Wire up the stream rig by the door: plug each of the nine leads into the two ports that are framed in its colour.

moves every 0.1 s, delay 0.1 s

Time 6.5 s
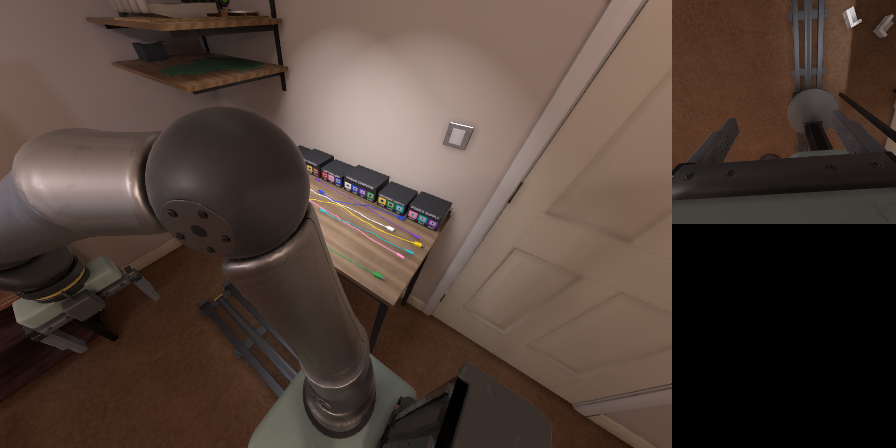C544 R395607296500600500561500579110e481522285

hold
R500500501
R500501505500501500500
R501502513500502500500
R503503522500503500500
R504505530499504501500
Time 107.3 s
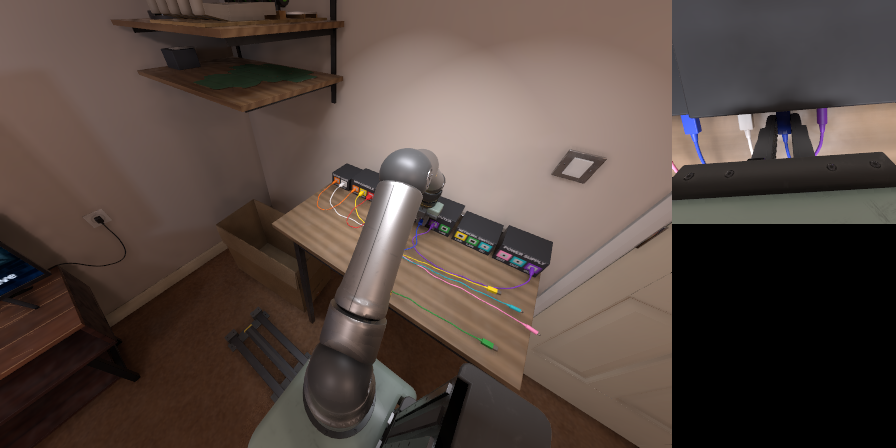C544 R587661421514598517578500438015e532559348

R503500504
hold
hold
R503500504
R504500505
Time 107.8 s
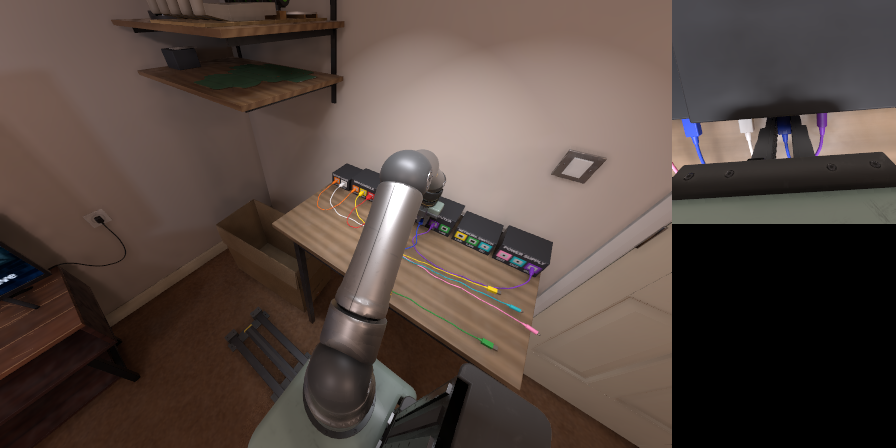C544 R587661421513598516578500438015e532560348

R506500507
R507500509
R509500511
R508500509
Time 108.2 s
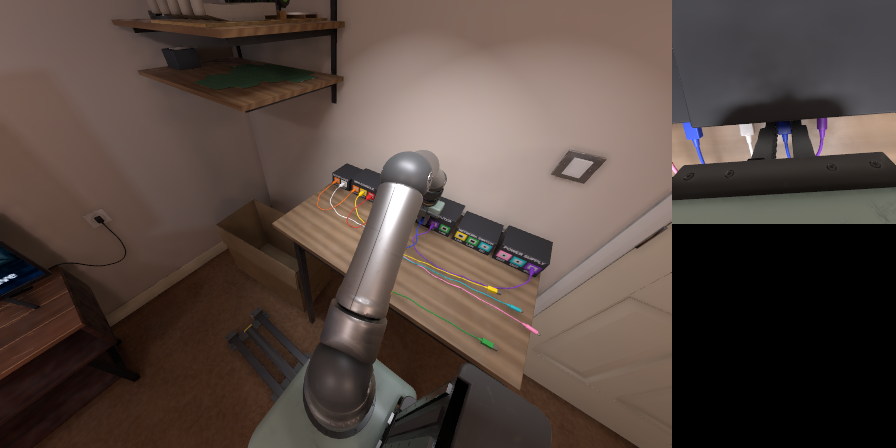C544 R588661422513598515578500438015e534561350

R505500506
R502500502
hold
R501500501
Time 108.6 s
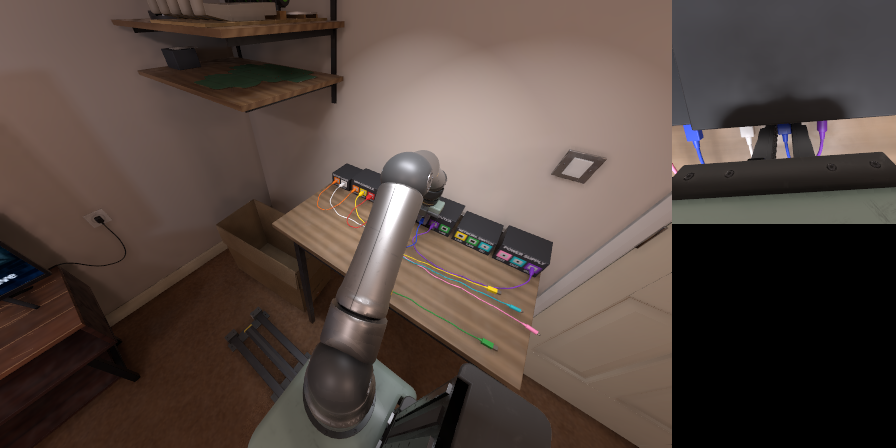C544 R588661422513598516578500438015e533560349

hold
hold
R502500501500500500510
R501500501500500500509
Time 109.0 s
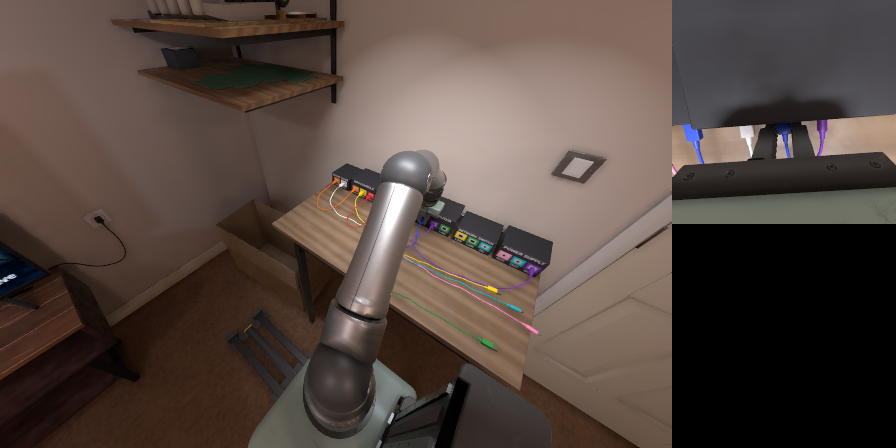C544 R588661422514598517578500438015e533560349

R501500501
hold
R498495497
R493485491
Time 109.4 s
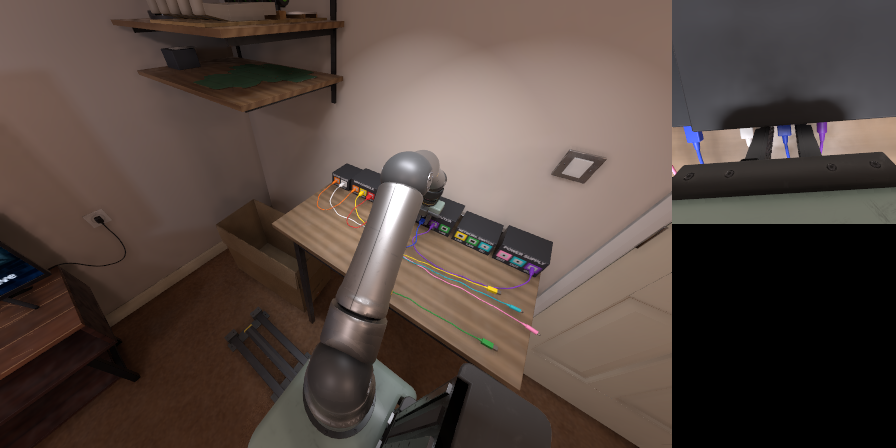C544 R588661422514598517578500438024e532560348

R494477479500503500500
R501474465500508500500
R513480455500514500500
R523490452500520501500
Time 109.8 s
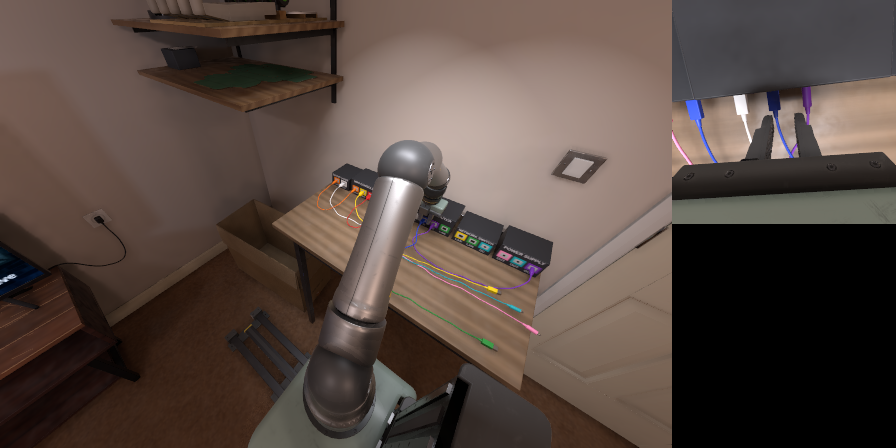C544 R588651411515598516573500431024e528548339

R529498452499524501500
R531500453499527501500
R530500454499528501500
R530500455499529501500e508499494
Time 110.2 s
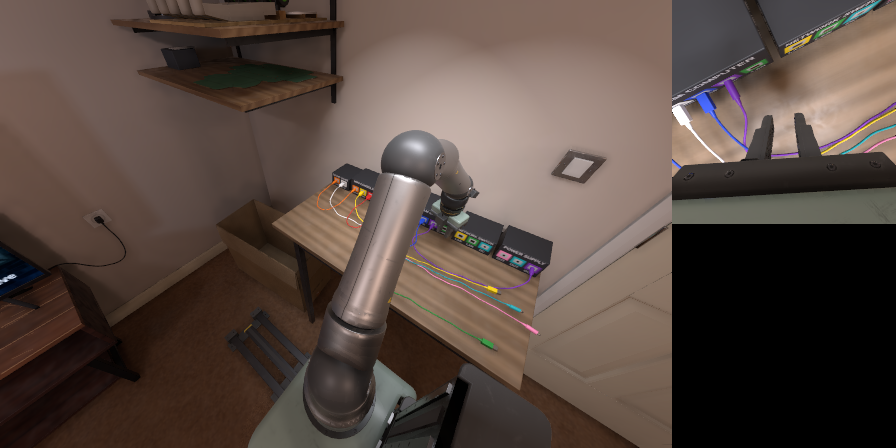C544 R600650389519598509542500409024e530545335

R530500455499529501500
R530500454500529501500
R530501454500528501500
R530503454500526501500
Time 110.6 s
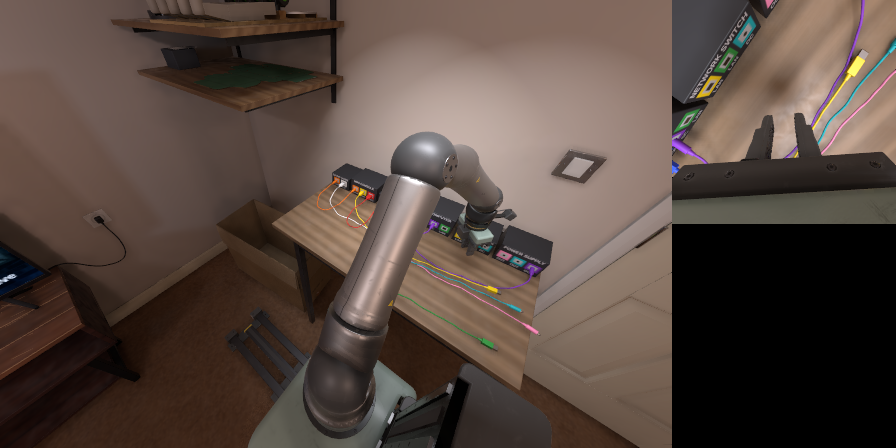C544 R615650366519598499493500400024e535545333

R529507456500523501500
R527514460500519501500
R521516468500513500500
R514514478500506500500
